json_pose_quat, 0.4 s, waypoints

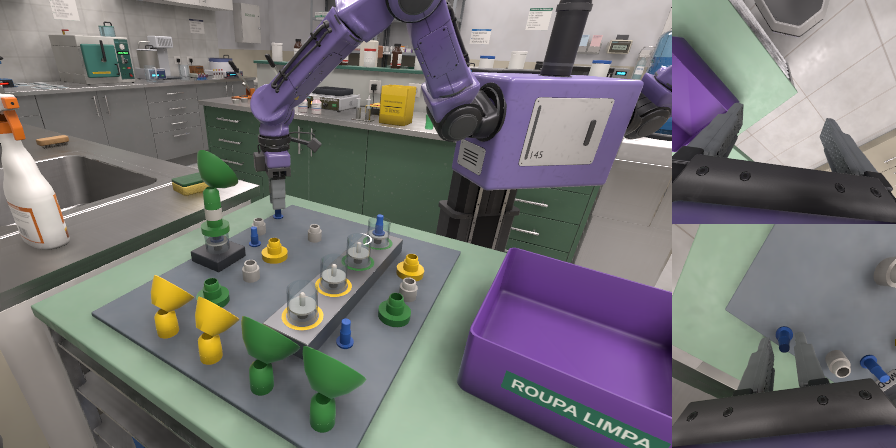R 31 -635 50, 0 1 -100, 99 12 0, 28. L 423 17 282, 0 0 -100, 0 100 0, 94. Base. Camera 810 -666 371, -88 19 -44, 20 98 4
{"right": {"position": [0.031, -0.635, 0.050], "rotation": [0.002, -0.664, -0.748, -0.003], "gripper": 0.028}, "left": {"position": [0.423, 0.017, 0.282], "rotation": [0.000, 0.000, 1.000, 0.000], "gripper": 0.094}, "base": [0.000, 0.000, 0.000]}

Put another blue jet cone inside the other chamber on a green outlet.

{"right": {"position": [0.030, -0.634, 0.049], "rotation": [-0.001, -0.664, -0.748, 0.000], "gripper": 0.000}, "left": {"position": [0.423, 0.018, 0.282]}}
